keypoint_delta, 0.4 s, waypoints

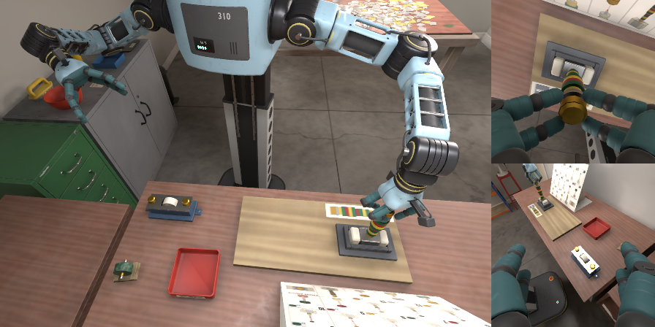R -414 391 568, 67 55 -50, -66 12 -74, 112, tips 19 -66 131, 19 66 131, -19 66 131, -19 -66 131. L 319 584 309, 0 100 0, -99 0 -16, 18, tips 19 17 109, 19 -18 109, -19 -17 109, -19 17 109. Base. Camera 775, -4 76 64, 100 6 0

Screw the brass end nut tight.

R500500500500500500500500500 L499500500526499474477499524t500500500i500500500m500501500r500500500 B500500500
